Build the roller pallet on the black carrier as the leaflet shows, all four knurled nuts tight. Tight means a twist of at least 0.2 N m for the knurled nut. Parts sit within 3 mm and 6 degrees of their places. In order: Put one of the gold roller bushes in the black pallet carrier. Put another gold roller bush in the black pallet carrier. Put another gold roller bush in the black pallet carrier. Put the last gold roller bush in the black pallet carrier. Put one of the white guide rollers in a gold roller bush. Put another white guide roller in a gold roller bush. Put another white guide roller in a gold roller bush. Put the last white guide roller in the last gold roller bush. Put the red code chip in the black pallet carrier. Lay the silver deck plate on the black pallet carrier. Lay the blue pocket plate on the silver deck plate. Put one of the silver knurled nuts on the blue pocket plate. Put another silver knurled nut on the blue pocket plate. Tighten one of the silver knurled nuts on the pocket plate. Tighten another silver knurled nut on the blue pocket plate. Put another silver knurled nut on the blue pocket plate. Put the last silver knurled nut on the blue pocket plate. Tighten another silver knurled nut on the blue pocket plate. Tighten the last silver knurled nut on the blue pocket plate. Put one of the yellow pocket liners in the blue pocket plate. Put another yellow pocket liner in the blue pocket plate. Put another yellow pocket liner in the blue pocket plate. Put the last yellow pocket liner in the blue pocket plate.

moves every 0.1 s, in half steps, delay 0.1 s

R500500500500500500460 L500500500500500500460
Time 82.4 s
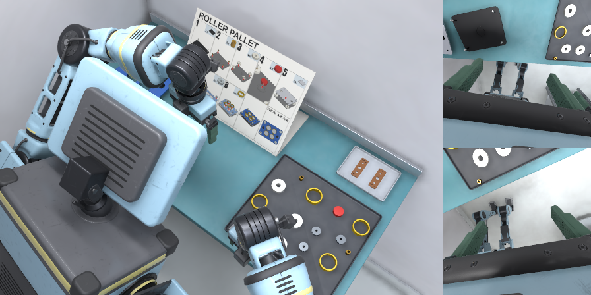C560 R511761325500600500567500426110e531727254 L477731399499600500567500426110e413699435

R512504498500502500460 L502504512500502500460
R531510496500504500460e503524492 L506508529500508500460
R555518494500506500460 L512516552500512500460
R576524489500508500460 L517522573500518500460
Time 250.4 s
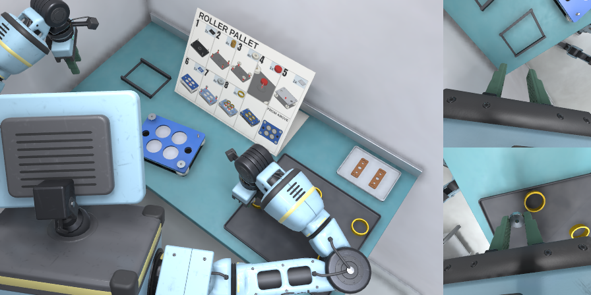C560 R511786375501600500560500580024e559746318 L390747461500600500510500401035e343717404

R411498552502466500500 L500498500500462500500
R410500551502466502500 L500498498500462500500
R410500551500466502500e450494606 L500500498500464500500
R410500549500466500500e443490601 L500500500500464500500
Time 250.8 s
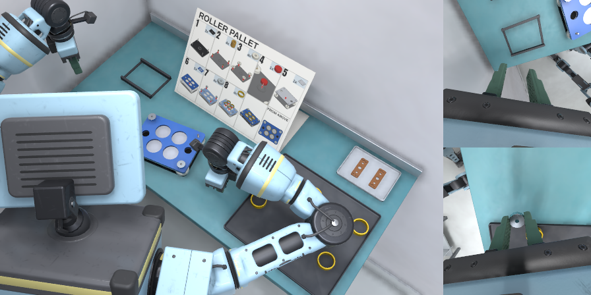C560 R489786388500600500535500594024e550744348 L390747461500600500541500409035e344717404

R410498551502466500500 L500500502500464500500
R411498552502466500500 L500500500500464498500
R411500552500466500500 L500500500500464498500e496494497
R410500551500466500500 L498500500500462500500
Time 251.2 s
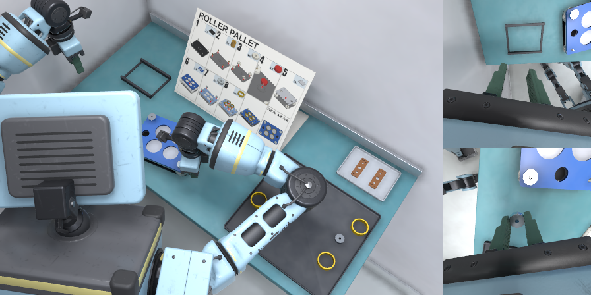C560 R472786398500600500513500599024e539743364 L390747461500600500561500421035e344717404

R410500551502466500500 L500500500500462500500
R410500551502466500500e419494559 L500500500500464500500
R410498551502466500500e415490552 L500500500500472500500
R409498553500466500500e410494547 L500500500500486500500
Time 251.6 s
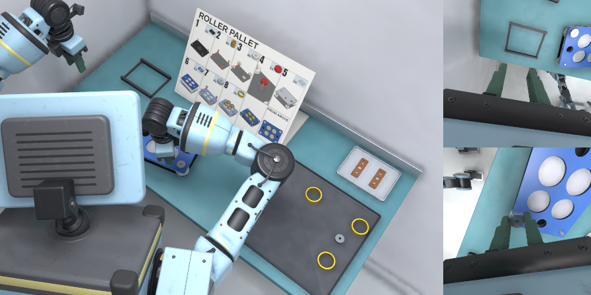C560 R453787410501600500488500599024e521743379 L390747461500600500581500441035e343716404

R411500552500466502500e411496539
R416500550502468502500
R429500542502478500500
R449502531502490500500
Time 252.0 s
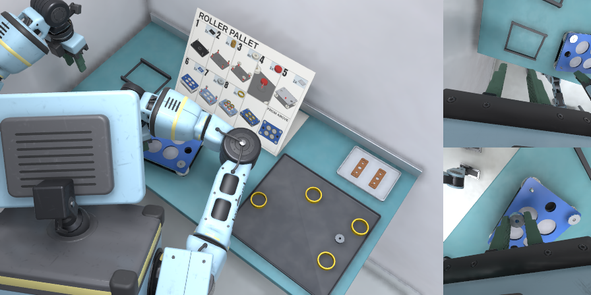C560 R434786421500600500463500593024e502742388 L390747461500600500584500446035e343715404

R471502518
R489502508
hold
hold
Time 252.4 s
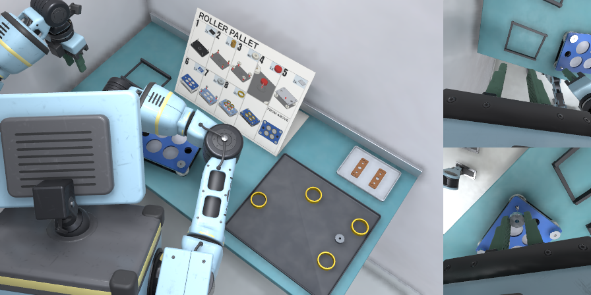C560 R426787425500600500459500591024e493742390 L390747461500600500584500446035e343715404

hold
R500506500
R498514500
R498524500
R498530500
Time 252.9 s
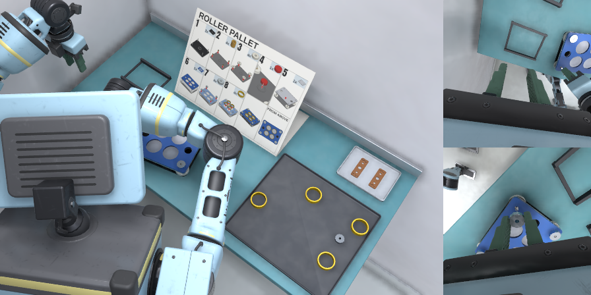C560 R426788425500600500459500591024e493743390 L390747461500600500584500446035e343715404

R500534500
R500532500
R500526500
R500520500
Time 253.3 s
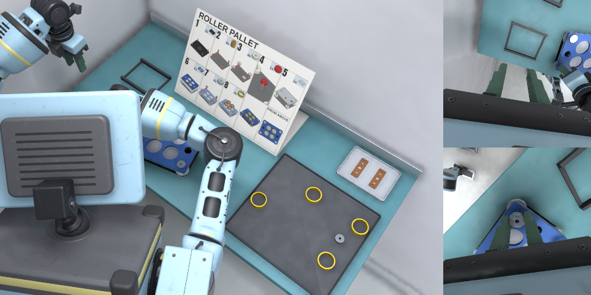C560 R426795425500600500459500591024e494747390 L390747461500600500584500446035e343715404

hold
R500502500
hold
hold
R500502500500500500512
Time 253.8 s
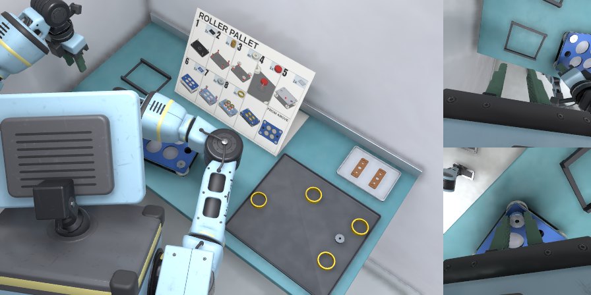C560 R426798425500600500459500591024e494748390 L390747461500600500584500446035e343715404

hold
hold
hold
R502488500 L500500500500492500500
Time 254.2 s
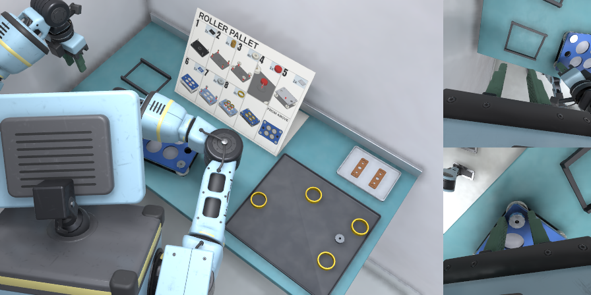C560 R426798425500600500459500591036e494748390 L390747461500600500584500446035e343715404

R504468499 L500500500500476500500
R520454489500498500500e521468495 L500500500500464500500
R548454475 L500500500500462500500
R576466463500498500500 L500500498500462500500
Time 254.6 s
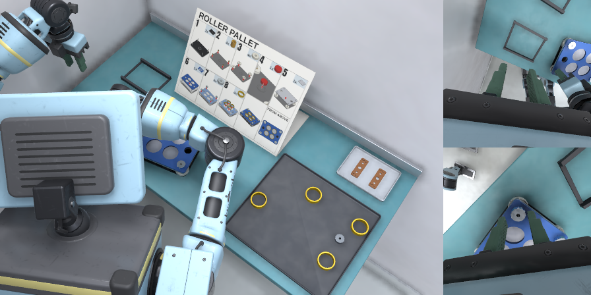C560 R427792424500600500459500591036e496745390 L390747461500600500591500460035e344715404

R591484457498496500500 L502498498500462500500
R598498454498496500500 L502500500500462500500e503492496
R598502454498496500500 L500500502500462500500
R596502452498496500500e589502446 L500500500500462500500
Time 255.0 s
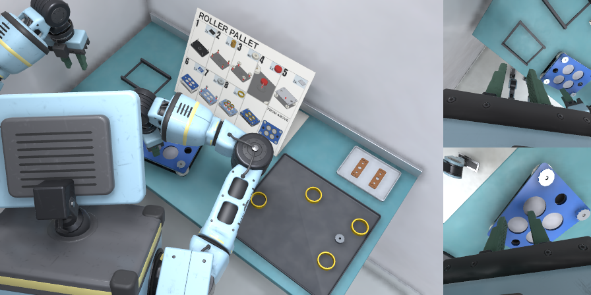C560 R445788415500600500457500590036e514744383 L390747461500600500599500487035e344715404

R596500452500496500500 L500498498500462498500
R598500452500496500500 L500500498500462498500
R598502454498496500500 L500500500500462500500
R596502454498496500500 L500500502500462500500
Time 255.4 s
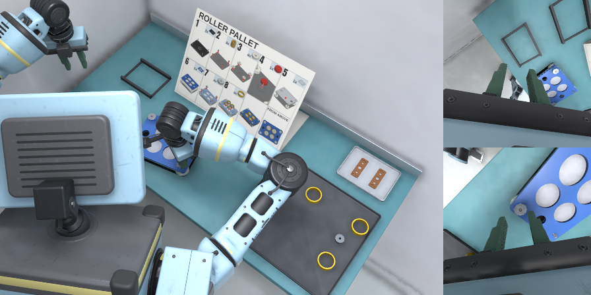C560 R469788403499600501454499589036e538745365 L390747461500600500598500519035e343714403

R596500454e570498411 L500500500500462500500
R596500454500496498500 L500500500500462500500
R594500453 L500500500500462500500
R594502453498496500500 L500500500500462500500
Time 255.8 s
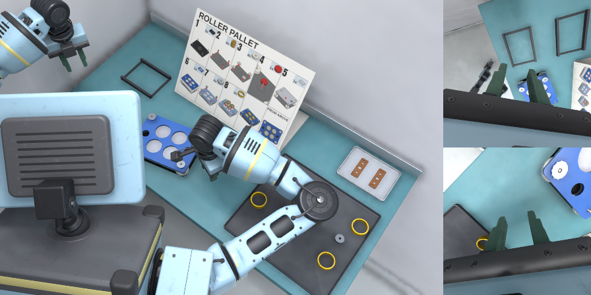C560 R487788394500600501452499588036e549745350 L390747461500600500590500543035e343714403

R596500455498496500500 L500500500500462500500
R596500455500496500500 L500500500500462500500e501494496
R596500454500496500500 L500500500500462500500
R596500454 L500498500500462500500
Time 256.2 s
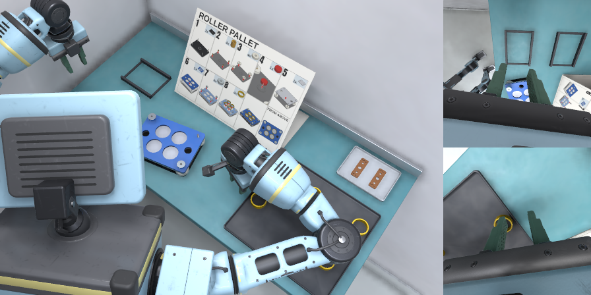C560 R508788384500600500449500586036e558746327 L390747461500600500574500567035e343713403

R596500455500496500500 L500500500500462500500
R596500455500496500500 L500502500500462500500
R596500455500496500500 L500500500500462500500
R596502455500496498500 L500500500500472498500e499492496
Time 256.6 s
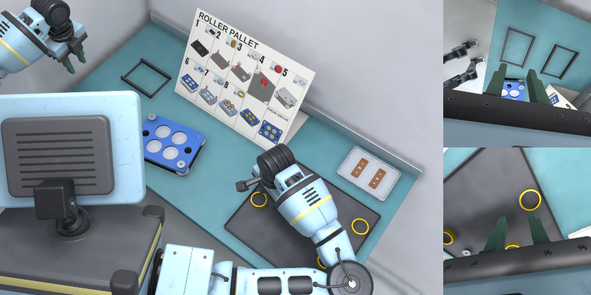C560 R528788374499600500447500585036e560746305 L390747461500600500552500586035e344713403

R596500455500496498500 L500500500500486500500
R596500454e488504433 L498500500500496500500
R596500454500496500500 L500500500
R596502455
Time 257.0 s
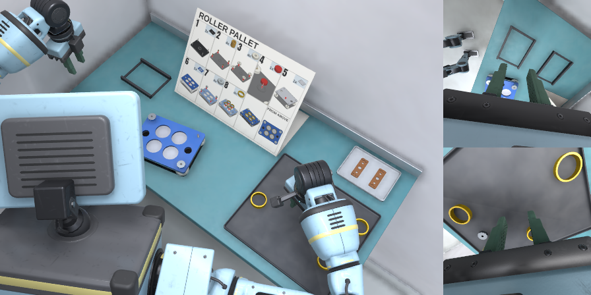C560 R549788363500600500444500583036e557746288 L390747461500600500539500592035e344712402

R596502455500496498500
R589514461500496498500
R574536466e491504476
R550550477500498500500
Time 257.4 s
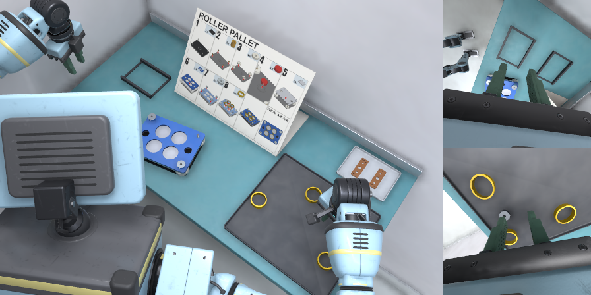C560 R571790352500600500442500581036e554746278 L390747461500600500540500592035e343712402

R524550489
R507536497
hold
hold
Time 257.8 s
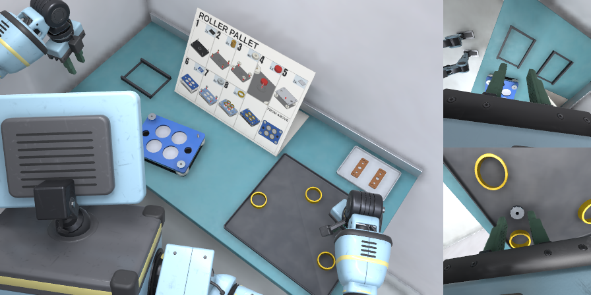C560 R576799350499600500441500581036e553746276 L390747461500600500540500592035e343712402

hold
hold
R498512500500496500500
R498522500500490500500
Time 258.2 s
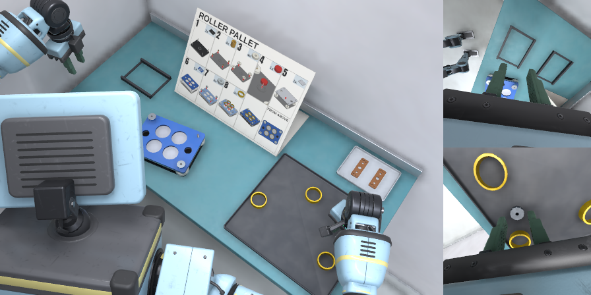C560 R576799350500600500441500581036e553746276 L390747461500600500540500592035e343712402

R498526500500488500500
R500524500500490500500
R500520500500492500500
R500516500
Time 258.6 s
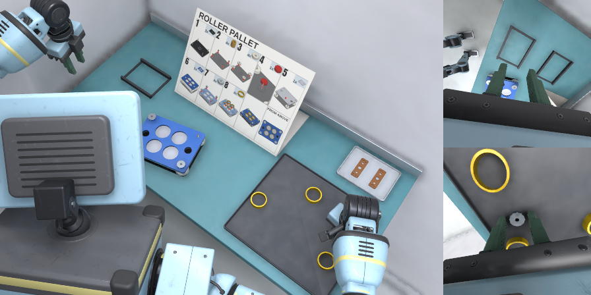C560 R576804349500600500435500576036e553746276 L390747461500600500540500592035e343712402

hold
R500502500
hold
R500500500500498500500
hold
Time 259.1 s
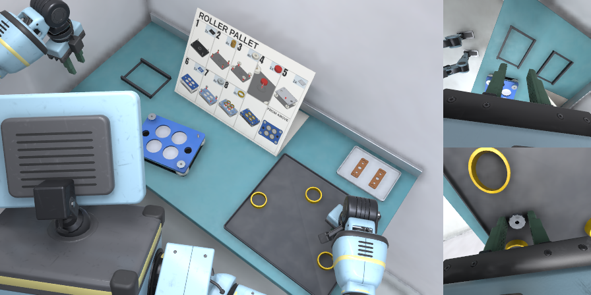C560 R576806349500600500434500575036e553745277 L390747461500600500540500592035e343712402

hold
R500500500500500500464
hold
hold
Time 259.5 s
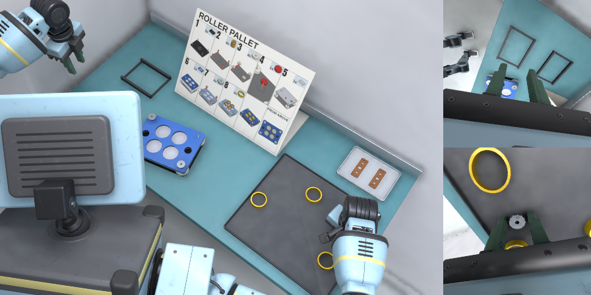C560 R576806349500600500433500574025e553745277 L390747461500600500540500592035e343712402

hold
R500496500 L502502498
R500478500 L512512488
R498456500e499504496 L526528474
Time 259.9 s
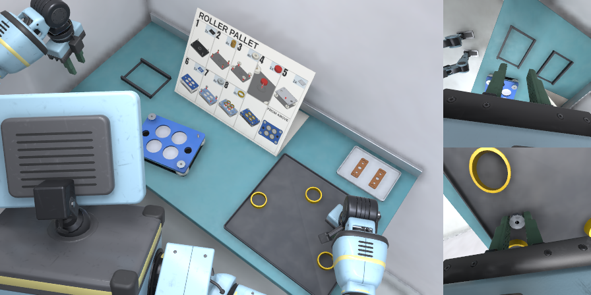C560 R576805349500600500433500574024e553745277 L391748461500600500540500592035e343712402

R493432505500490498500e502508502 L543544458
R484416514500480498500 L557556446
R459432532500474500500 L561562440500498500500
R436460549500470500500 L564568439
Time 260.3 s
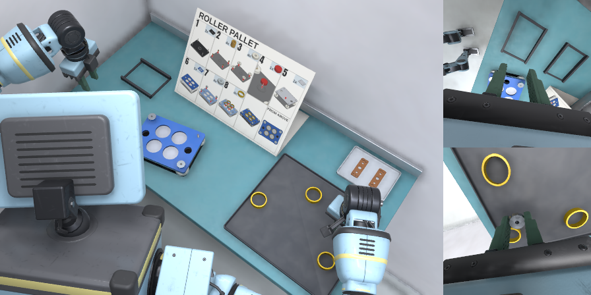C560 R571789353500600500425500566024e554746279 L402760449500600500539500592035e340714403

R422480561500470500500 L564566439
R418494565498470500500 L564564439
R417500567500470500500 L564564439498498498500
R417500567500470502500 L563566441e531512507
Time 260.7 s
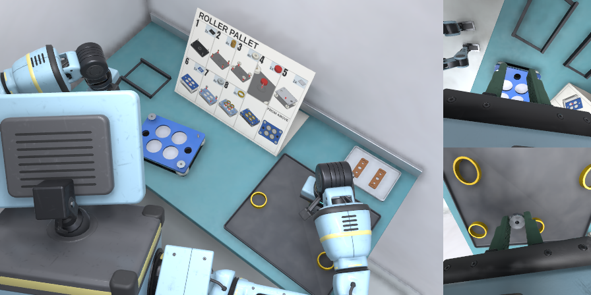C560 R556787365501600500413501549024e557745288 L414772437500600500539500592035e343717405

R418500565500470502500 L557570446500498500500
R418500565500470500500 L547570454
R418500565500470500500 L531562470
R417498567500470500500 L514548486
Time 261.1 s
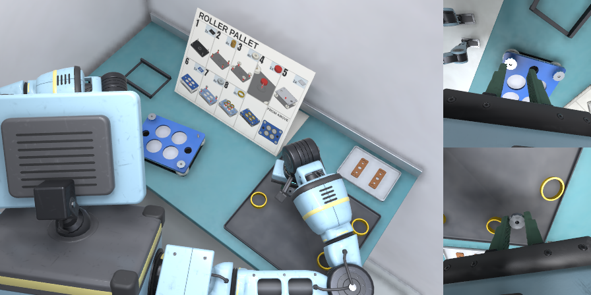C560 R537787382500600499403500526024e560746311 L425788426499600500537500593035e351723407

R417498567502470500500e492498592 L503526496
R417500567502470500500 L500508498
R420498565500470500500
R420500565500470500500
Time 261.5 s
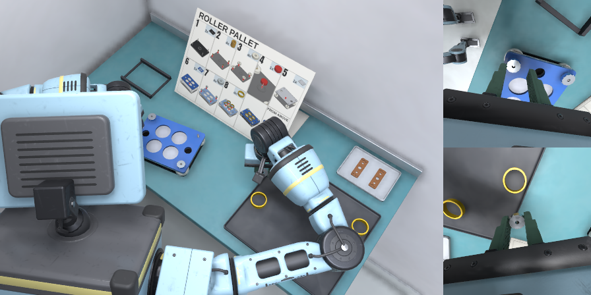C560 R519787396500600500400500504024e557746332 L426792425500600500537500593035e351724407

R417500567502470500500
R417498567502470500500e456496595
R419498567500470500500e453492588
R419498567500470500500
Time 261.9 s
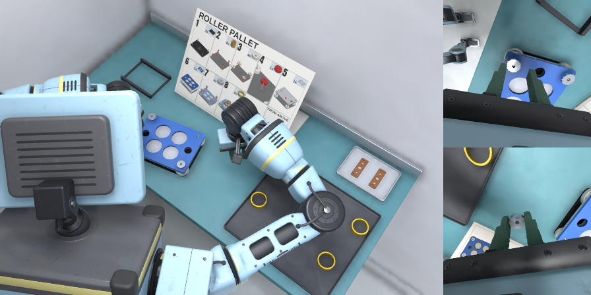C560 R504786409500600500401500484024e550746347 L426791425500600500537500593035e351724407

R418500565500470500500
R417498567502470500500
R420500563502472500500
R426500560502476500500
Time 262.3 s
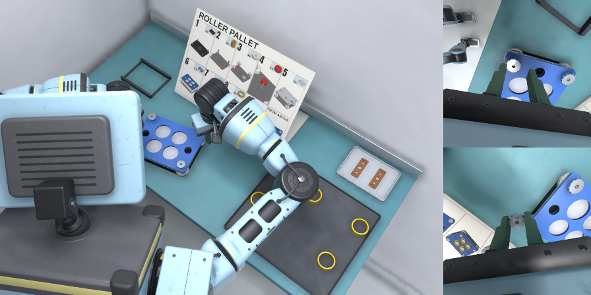C560 R486787424500600499407500462024e537746366 L426792425500600500537500593035e351724407

R445502546502484500500e447492545
R463502531
R482502515
hold
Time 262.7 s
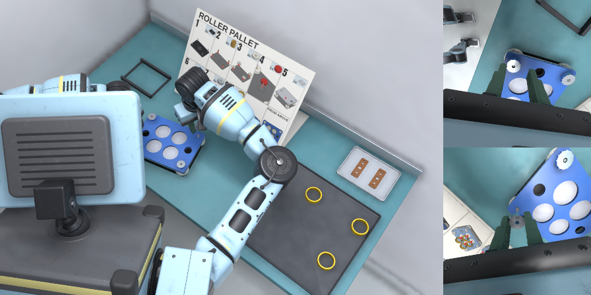C560 R475787433500600500412500453024e526745376 L426792425500600500537500593035e351725407

hold
hold
R502506500 L498504498500514500500
R502516500498500500500 L497506495500528500500
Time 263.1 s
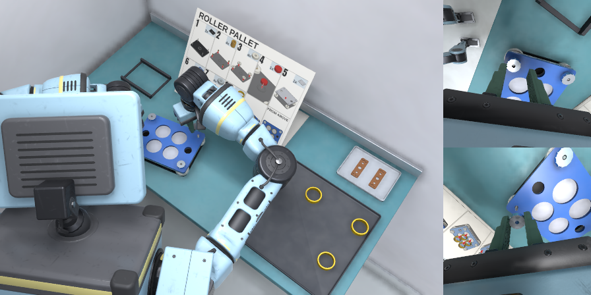C560 R475787433500600500411500454024e525745377 L426792425500600500538500592035e351724407

R502526500 L495506493500534500500
R500530502 L495508493500530500500
R500532500 L497514495500520500500e498504502
R500532500 L500520498e502506502
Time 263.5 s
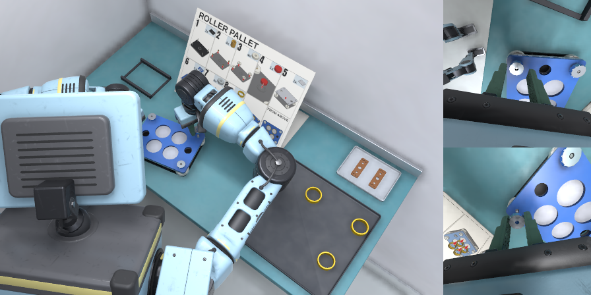C560 R475793433500600499411500454024e525747377 L425793424500600500558500581035e350726408

R500528500 L500518500e502508502
R500522500 L500516500e502504500
R500510500 L500508500e500502500
hold
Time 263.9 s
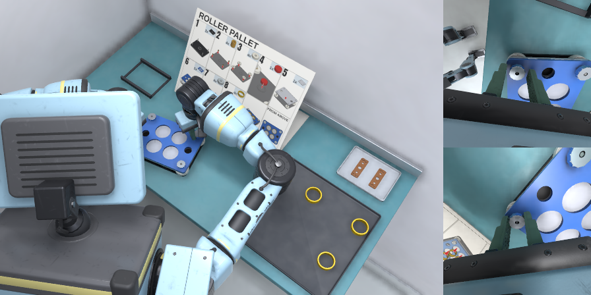C560 R475798433500600499411500454024e526751376 L425797424500600500560500580035e350727408

hold
hold
L500500500500500500465
hold
hold
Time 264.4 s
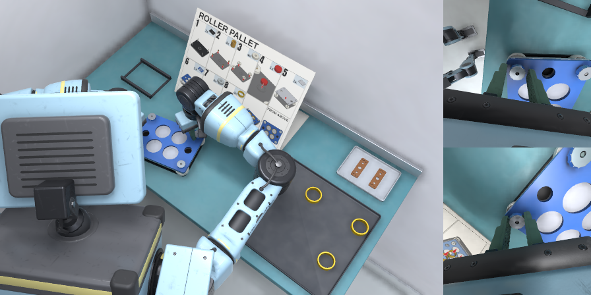C560 R475798433500600499411500454024e526750376 L425797424500600500560500580025e350728408

hold
R500500500500508500500 L500500500500506500500
R500500500500544500500 L500500500500542500500
R500502500500586500500 L500500500500580500500
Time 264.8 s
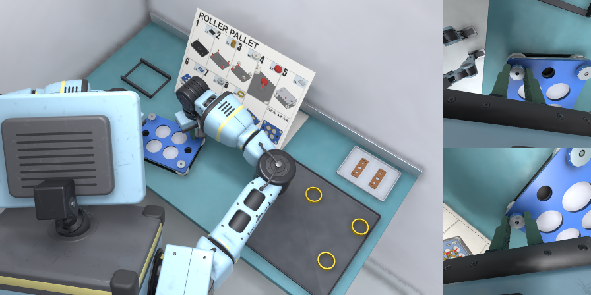C560 R475798433500600499410500456024e526750376 L425797424500600500561500579024e350728408

R502502500500606500500e500498500 L500500500500598500500e498510502
R502500500500608500500 L500500500500600500500
R502498500500608500500 L500500500500602502500
R502500500500610500500 L500500500500602502500e500510502
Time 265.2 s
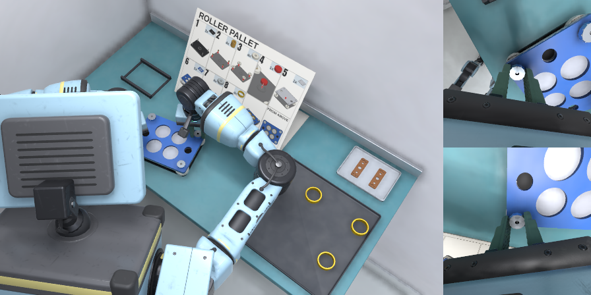C560 R475798433500600500403500524024e526750376 L425797423501600500597500525024e349730409

R502502500500610500500 L500500500502602500500
R502502500500608500500 L500500500502602500500
R502502500498610500500e497500504 L500500500500602502500e499510504
R502498500498610500500 L500500500500602502500
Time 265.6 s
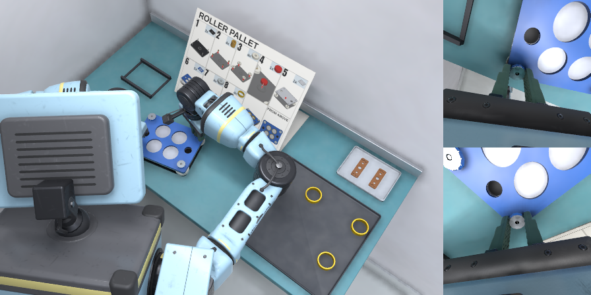C560 R475799433500600500460500592024e526752376 L425797424500600500583499444024e349734410

R502498500500610500500 L500500500502600502500
R502498498500610500500 L500500500502600500500e500504502
R502498498498610500500e500498500 L500500500502602500500
R502498498498610500500 L500500500502602502500
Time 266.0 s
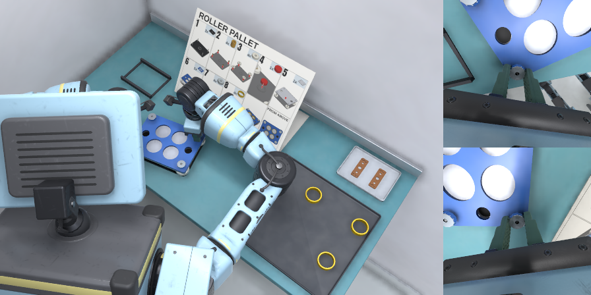C560 R476799433500600500540500592024e526752376 L425797424500600500522500402024e349735410

R500498498500610500500 L500500500502602502500
R500498498500610500500 L500500500502602500500e500510502
R500498498498608500500e498500502 L500500500500602500500
R500498498498610500500 L500500500500602500500
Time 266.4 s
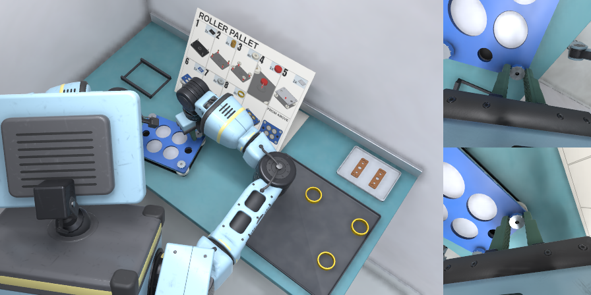C560 R476799433501600500594500534024e525753376 L425797424500600500449500414024e349737410

R500498500500610500500 L500500500502602500500
R498498500500610500500e500502500 L500500498502602500500e500506500
R498498500500610500500 L500500498500602500500
R498498500500610500500 L498500498500602500500
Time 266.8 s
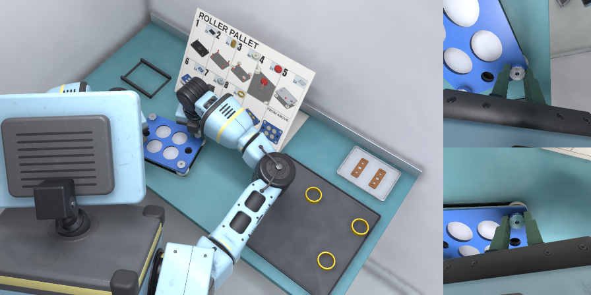C560 R476799433501600499593499464024e525754376 L425797424500600500407500464024e349739410

R498498500500608500500 L498500498500602500500e500502500
R498498502500608500500 L498500500502602502500
R498498502500610500500 L498500500502602502500
R498498500500610500500e500502502 L498500500500602502500
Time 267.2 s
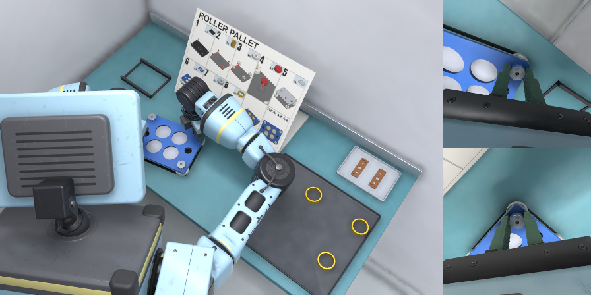C560 R475799433500600499529499404024e525755376 L425797424500600500412500547024e348740410

R498498500500610500500 L500500500500602502500e500500500
R500498500500602500500 L500500500500594500500
R500498502500564500500 L500500500500558500500
R500498502500524500500 L498500500502522500500
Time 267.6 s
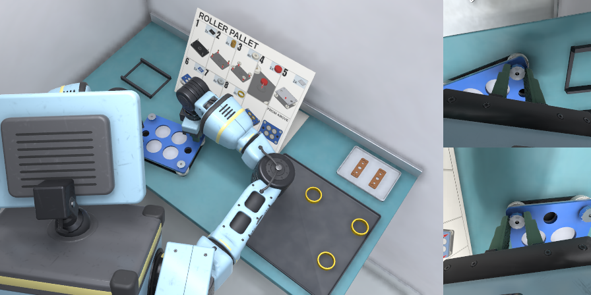C560 R475799433500600499461500408024e525755376 L425797424500600500457500590024e348741410

hold
R500498500
R500498500500500500510 L500500500500498500510
R500498500500500500508 L500500500500498500508
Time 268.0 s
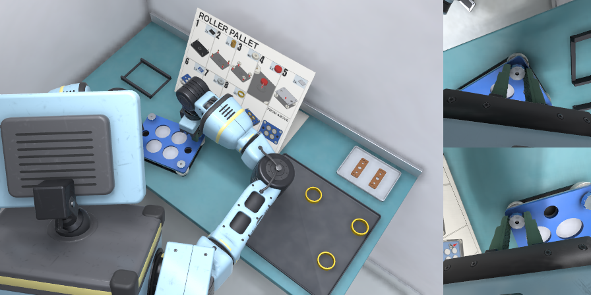C560 R475799433500600499451500413024e525755376 L425797424501600500466500594024e348741410

hold
hold
R500500500500492500500 L500500500500494500500
R500500500500454500500 L500500500500456500500
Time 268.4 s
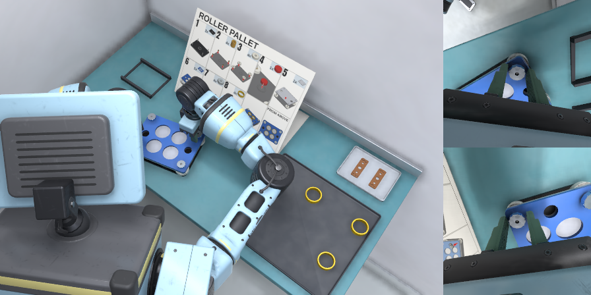C560 R475798433500600499451500413032e525755376 L425797424501600500466500594032e348741410

R500500500500414500500 L500500500500414500500e502496500
R500500500500394500500e502494500 L500500500500392500500
R500500498500390500500 L500498500500390500500
R500500500500388500500 L500498500500390500500e502488498
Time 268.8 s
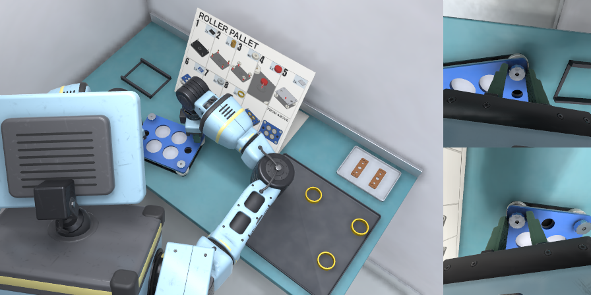C560 R475799433500600499502499400032e525755377 L425797424500600500423500564032e348740410

R500502500500390500500 L500502500498390500500
R500500500500390500500 L500500502500388498500
R500502498500390500500e502494500 L500502500500388500500e500494500
R500500500500390500500 L500500500500390500500
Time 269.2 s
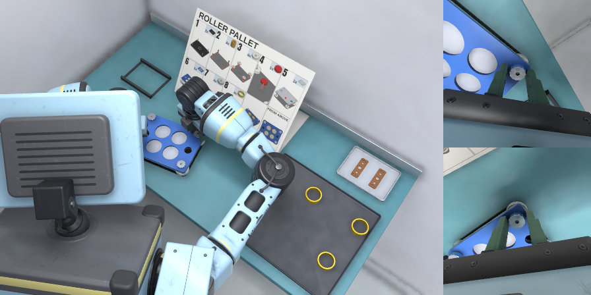C560 R475798433500600499575499434032e525754376 L425797424500600500401500487032e349739410

R500500500500388500500 L500498498500390500500e500488498
R500500500500388500500 L500498500500390498500
R500500500500390500500 L500500500500390498500
R500502500500390500500 L498504500498390500500e500496500
